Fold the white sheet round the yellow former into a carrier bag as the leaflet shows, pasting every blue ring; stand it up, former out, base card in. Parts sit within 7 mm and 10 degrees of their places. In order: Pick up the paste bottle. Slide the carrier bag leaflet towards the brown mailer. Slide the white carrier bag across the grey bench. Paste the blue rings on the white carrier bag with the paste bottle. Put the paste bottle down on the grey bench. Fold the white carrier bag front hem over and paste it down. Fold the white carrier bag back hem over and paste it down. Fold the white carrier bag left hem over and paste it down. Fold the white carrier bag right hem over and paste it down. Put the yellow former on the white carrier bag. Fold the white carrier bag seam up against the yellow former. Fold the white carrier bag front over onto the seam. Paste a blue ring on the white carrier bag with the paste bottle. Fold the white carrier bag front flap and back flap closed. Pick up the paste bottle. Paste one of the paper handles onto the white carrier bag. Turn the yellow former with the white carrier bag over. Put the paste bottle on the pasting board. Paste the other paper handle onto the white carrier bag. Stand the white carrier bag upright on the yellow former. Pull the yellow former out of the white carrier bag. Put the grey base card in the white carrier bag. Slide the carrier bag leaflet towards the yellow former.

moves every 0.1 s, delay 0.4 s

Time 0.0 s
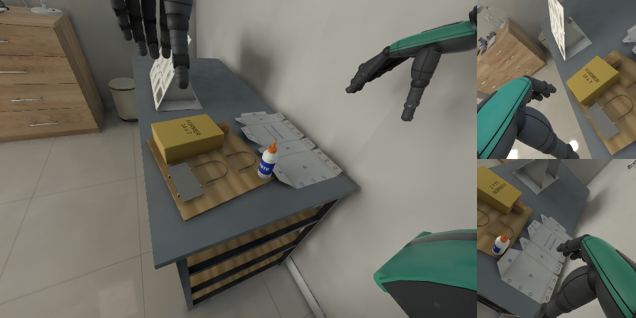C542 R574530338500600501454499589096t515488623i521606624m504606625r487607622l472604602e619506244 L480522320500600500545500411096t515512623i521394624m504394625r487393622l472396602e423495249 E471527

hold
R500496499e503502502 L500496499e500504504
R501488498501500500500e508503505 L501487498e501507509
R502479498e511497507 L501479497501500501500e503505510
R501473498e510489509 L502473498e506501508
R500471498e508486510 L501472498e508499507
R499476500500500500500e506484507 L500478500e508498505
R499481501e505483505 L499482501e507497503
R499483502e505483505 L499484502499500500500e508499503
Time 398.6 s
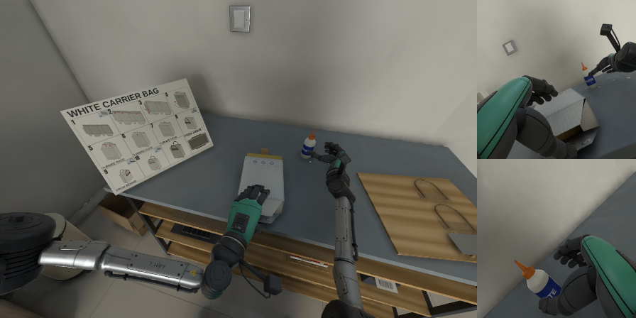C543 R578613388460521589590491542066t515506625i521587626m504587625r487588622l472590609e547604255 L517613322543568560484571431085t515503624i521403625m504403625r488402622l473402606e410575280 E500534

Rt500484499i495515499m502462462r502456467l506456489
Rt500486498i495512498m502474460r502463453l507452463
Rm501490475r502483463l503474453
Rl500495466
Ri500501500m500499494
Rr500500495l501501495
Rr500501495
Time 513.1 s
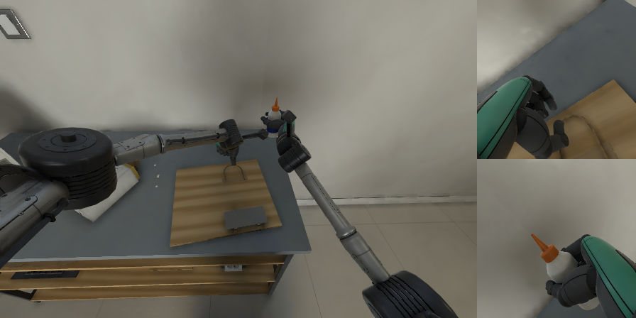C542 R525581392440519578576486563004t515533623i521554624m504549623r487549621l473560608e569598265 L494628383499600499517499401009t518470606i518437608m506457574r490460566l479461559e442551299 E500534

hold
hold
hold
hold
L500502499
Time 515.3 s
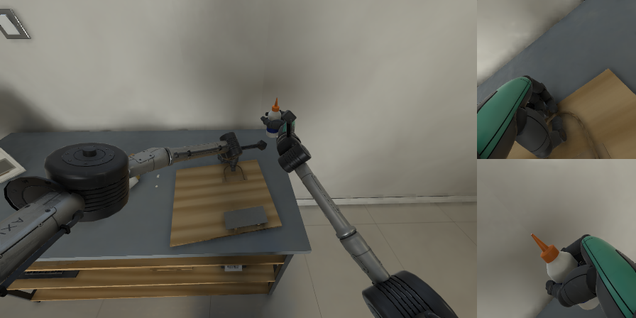C542 R525580392440519578576486563004t515533623i521554624m504549623r487549621l473561609e569598265 L494632383500600501516501401000t518463606i519443607m506457574r490460566l479461559e443555299 E500534

Lt500496500i500502500
Lt500499499m500500499r500500499
Lt500498498i501503498m500500497r500500497l500500498
hold
L500501498i501504498m500500497r500500497l500500497
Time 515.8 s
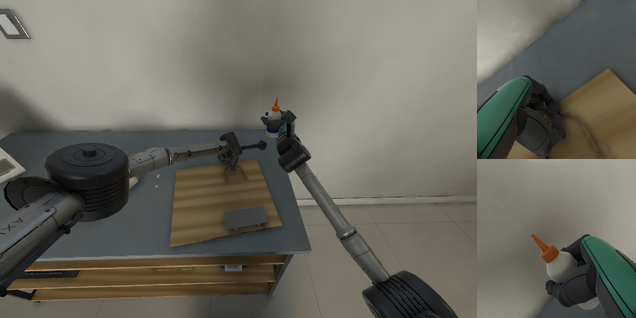C542 R525580392440519578576486563004t515533623i521554624m504549623r487549621l473561609e569598265 L494632383500600501516501401000t518460607i519445608m506457574r490460566l479461559e443555299 E500534

L501497498i500504499m500500497r500500497
Rt503514496i499494498r501498499l500498499 L501493499m500500497r500500497l501499498
L500490500m500500497r500500497l501499498
L499486500
L499481499t500496498m500500497r500499498l500500498e494487503
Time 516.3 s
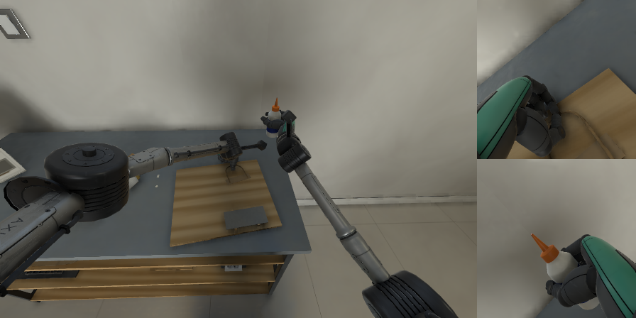C542 R525581392440519578576486563004t515533623i521554624m504549623r487549621l473561609e569598265 L494632383500600500516500401000t518460606i519445607m506457570r490460562l479461556e443555299 E500534

L500482500
hold
Lm500499499r499499499l500499499
hold
hold
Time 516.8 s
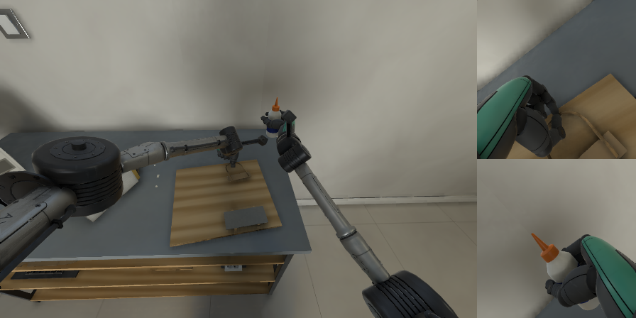C542 R525580392440519578576486563003t516533623i521554624m504549623r488549621l472560608e569598265 L494625383500600501516501401000t518461606i519446608m507456566r491460559l479460553e441550300 E500534

R490518499t501513497i500492498l501499500e493503498 L485487499
R479537499e490503498 L470474498500499500500
R473547499e491501500 L462468498
R473545500e492498505 L463469498
R475546499500499500500e493497508 L464470498
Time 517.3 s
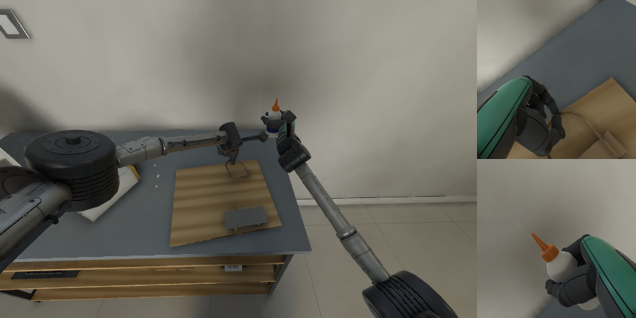C542 R523583392440519578576486563004t516533623i521555624m504549623r488549621l472561608e567598265 L492622383500600500516500401000t518460606i519446608m507456565r490459558l479459552e438549300 E500534

R478542499e490496509 L464470498499499500500
R486526499e492498506 L464469498
L466471498
L479482498
L492493499
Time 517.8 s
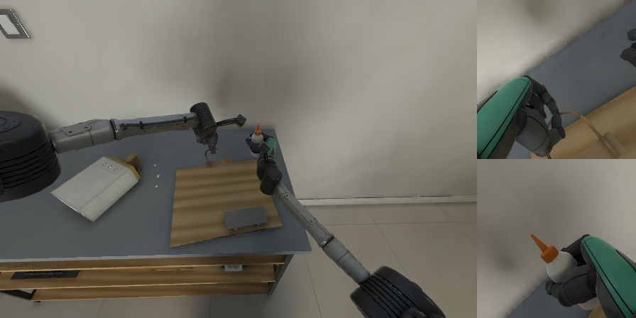C542 R509609392439519577576485564005t516532624i522555624m504549623r488549621l473561608e563598267 L471604382500600500518500402000t518460606i519446608m507456565r490459558l479459552e419539296 E500534

hold
hold
hold
hold
R499512500500501502500
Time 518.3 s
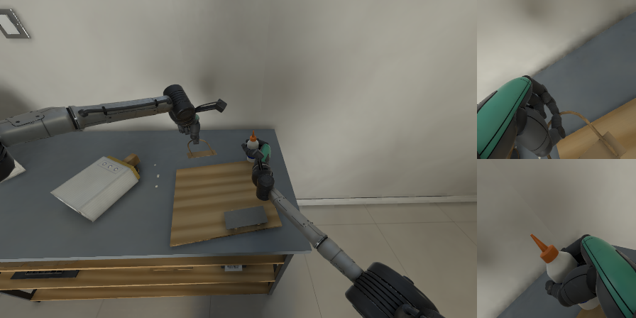C542 R509610392439519577576485563005t516532624i522555624m504549623r488549621l473561608e562598267 L463598381500600500518500402000t518460606i519446608m507456565r490459558l479459552e411536293 E500534

R499524500500501503500
R498523500
R499513500500500501500
R500506500
hold
Rt501515496i498491497l501498500
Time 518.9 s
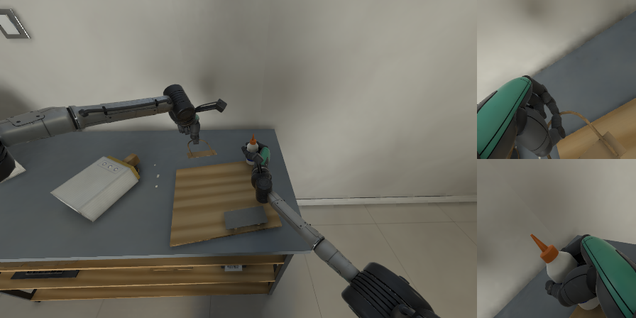C542 R509616392439517578577487563005t516532624i522555624m504549623r488549621l473561608e559598268 L464598381500600500518500402000t518460606i519446608m507456565r490459558l479459552e411536293 E500534

hold
Rt501511497i499493497r500499500l501499500
Rt500503499i501498499r500499500l500500499
Rt500499500i501501500m500501500r500501500l500501500
Rt500498500i501502501m500502500r500501500l500502500
Rt500499500i500502500m500503500r500502500l500502500
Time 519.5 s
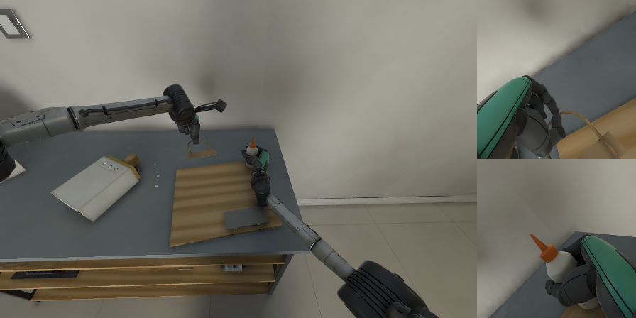C542 R509618392439517578577487563004t516533624i520554624m504549623r488549621l473561609e558598268 L464598381500600500518500402000t518460606i519446608m507456565r490459558l479459552e411536294 E500534

Rt499498500i500502500m500503500r500503500l500503500
Rt499495500i500508500m500508501r500508500l500506500 Lt501497499i501504498r500499499
Rt499488500i500514500m500515501r500519501l500511501
Rt499485501i500518501m500519502r500523501l500515501
Rt500483501i500518501m500520502r500523500l500514500
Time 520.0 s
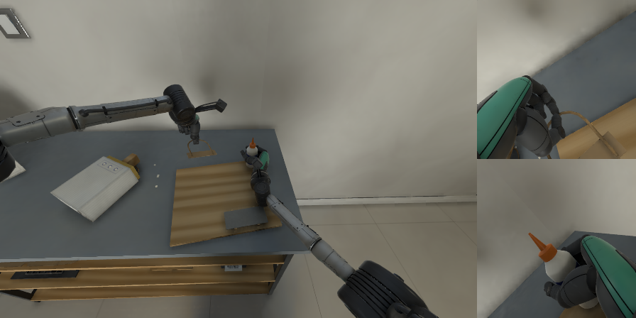C542 R509619392439517578577488563011t516529624i522557624m504552623r488551621l473564608e558598268 L464598381500600500518500402000t518460606i519446608m507456565r490459558l479459552e411536293 E500534

Rt500485500i499516500m500518501r500514500l500513500
Rt500491500i499510500m500514500r500512500
Rt500498500
Rt500501500l500502499
R501499498
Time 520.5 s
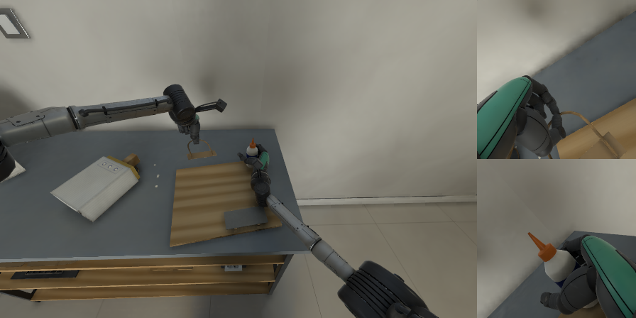C542 R509619392439517578577488563057t515508625i521582625m504579625r488581622l473585610e558598268 L464598381500600500518500402000t518461606i519446608m507456565r490458557l479459552e411536293 E500534

R508497489
R517495479l500501500
R521492474
R522488473
R521485474e530503477
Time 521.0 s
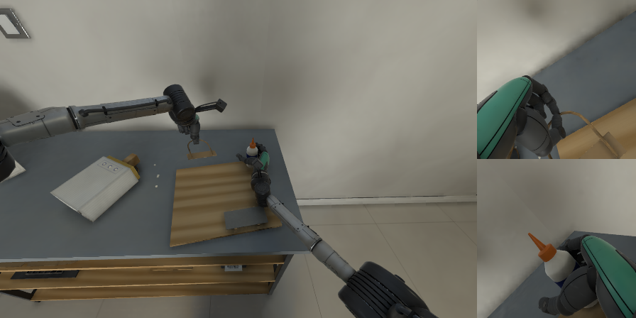C543 R510618390439517578577488563066t515506625i521587625m504587625r488588622l472590609e560599266 L464598381500600500518500402000t518461606i519446608m507456565r490458557l479459552e412536293 E500534

R519484476e529500480
R511489485
hold
R501499500
hold
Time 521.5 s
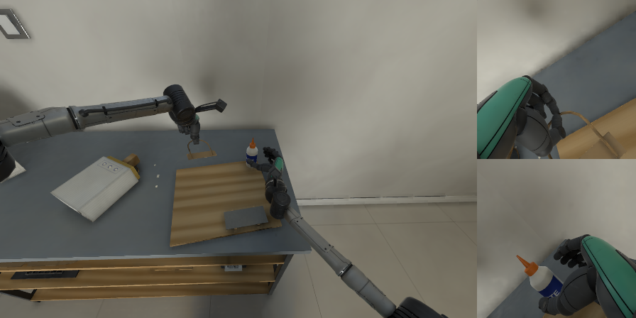C542 R521612377439518578577488563066t515506625i521587625m504587625r488588622l472590609e575602253 L464598381500600500518500402000t518461606i519446608m507456565r490458557l479459552e411536293 E500534

R501499498t500497500i500503500m500503500r500503500l500502499 L497500498500499500500
R503497488t500491500i500509500m500509500r500509500l500507497 L480502487500497499500
R506495477t500486500i500514500m500514500r500512500l500511495 L460505475501495498500
R507494471i500508500r500511500 L449506468501494498500e454499468
R508493470t500494499i500505499m500506500 L449507467501494498500e458498466
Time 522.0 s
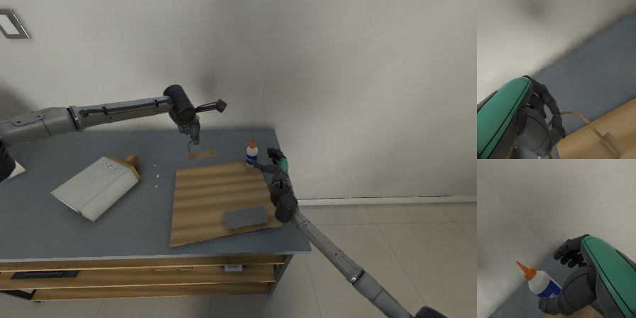C542 R522611374439517578577488563069t515505625i521589626m504589625r488590622l473590609e577602252 L462599381500600500519500402000t518461606i519446608m507456565r490458557l479459552e411536293 E500534

R508493470i500502500l499505498 L450507468500494498500e462500464
R509494471 L450508468500494498500e465502461
R508494472 L450507468500494498500
R508494471 L449507468500494498500
R507494470 L449507468500494498500
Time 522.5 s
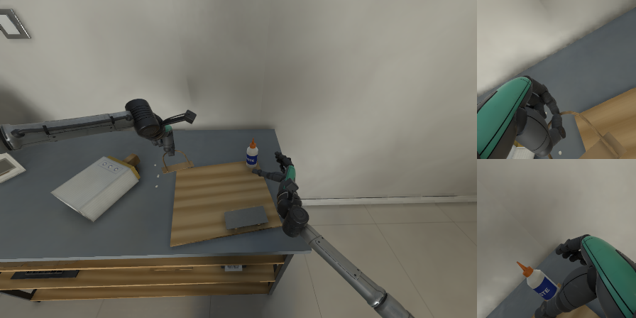C542 R526608361439517578577488563095t515492624i521602625m504602625r488602622l473599605e585602241 L439602366503600502529501404000t518461606i519446608m507456565r490458557l479459552e390536277 E500534

R508494471 L450507468500495498500
R508494472 L450507468500495499500
R507494473 L453507470500494499500
R505496483 L471504481500496499500
L490501493
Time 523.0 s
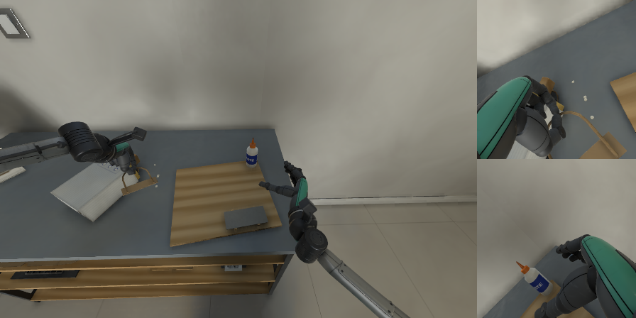C542 R530605345439518577577488563096t515491624i521602625m504602625r488603622l472602604e594598229 L412605350507600504539501408000t518461606i519446608m507456565r490458557l479459552e375538253 E500534

hold
R500501501
hold
hold
hold
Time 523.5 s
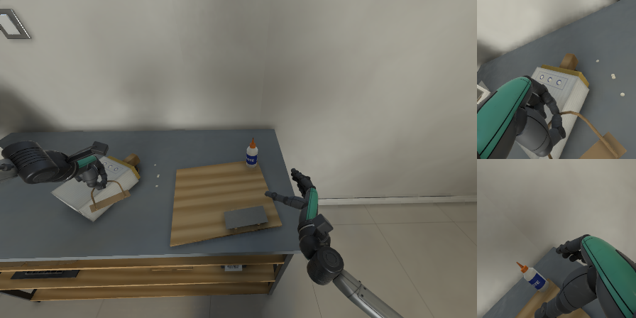C542 R532604338439517577577488563096t515491624i521602625m504602625r488603622l472602604e598595223 L400607341508600504543501410000t518461606i519446608m507456565r490458557l479459552e372538241 E500534

R500500499
hold
L500500500
hold
hold
B500501499
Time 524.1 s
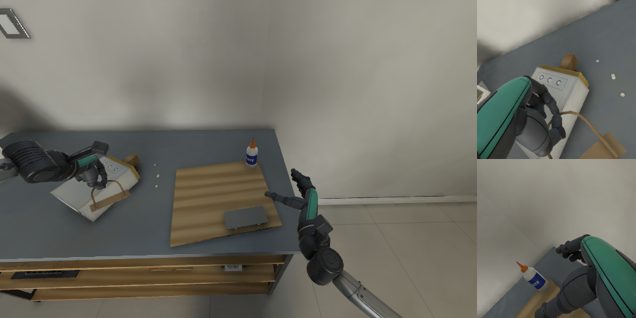C542 R532604337439517577577488563096t515491624i521602625m504602625r488603622l472602604e598595223 L400607342508600504543501410000t518461606i519446608m507456565r490458557l479459552e372538241 E500534

B498503497
B497507493
B495511489
B493516485
B491519482
B490523478
B489526475
B487530472
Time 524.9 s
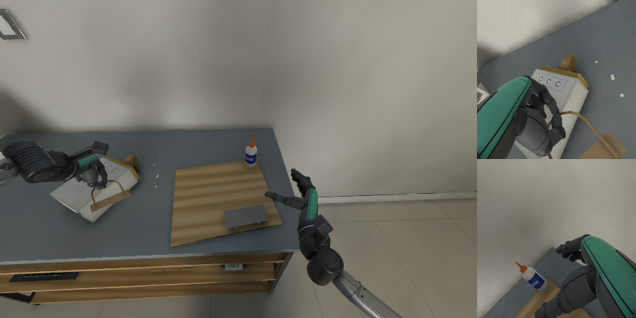C543 R532604337439517577577488563096t515491624i521602625m504602625r488603622l472602604e597595221 L400607342507600504543501410000t518461606i519446608m507456565r490458557l479459552e371538241 E500534

B485533469
B484536465
B484539463
B483542461
B482544459
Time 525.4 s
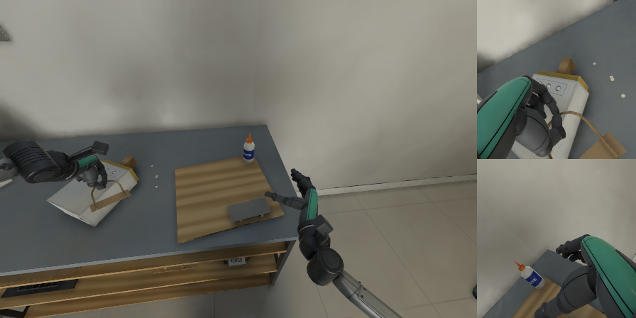C543 R532604337439517577577488563096t515491624i521602625m504602625r488603622l472602604e596595220 L399607341507600504543500410000t518461606i519446608m507456565r490458557l479459552e370538242 E500534

B481546456
B480548455
B479549453
B479550452
B479551452
